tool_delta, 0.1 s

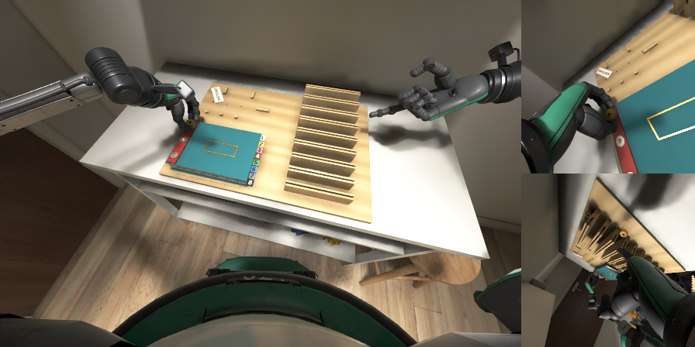R 289 247 360, -94 -26 21, -26 97 4, 56, tips 17 21 106, 27 143 97, 6 40 64, -10 38 59, -21 38 54. L -195 377 378, 1 100 -1, -19 0 -98, 28, tips 15 -25 124, 24 -68 125, 6 -68 126, -10 -40 63, -21 -39 57. Base. Head 1 52. Camera 446, 0 87 49, 100 0 0

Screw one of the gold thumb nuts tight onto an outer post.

R500500500i500500500m500500501r500500500l501500500 L500499500501500445499t500500500i500500500m500500500r500500502l500500501 B500500500 E500500
